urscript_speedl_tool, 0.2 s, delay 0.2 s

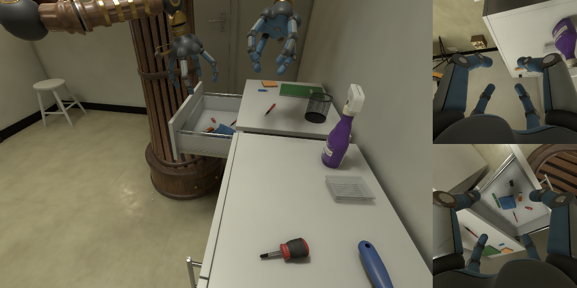R -89 295 846, 21 98 7, 13 -10 99, 140, tips 0 -80 179, 80 0 179, 0 80 179, -80 0 179. L 157 176 655, -26 77 -59, 86 46 21, 80, tips 0 50 179, 50 0 179, 0 -50 179, -49 0 179. Camera 1223, 0 59 81, 100 1 0

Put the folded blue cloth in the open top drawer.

halt
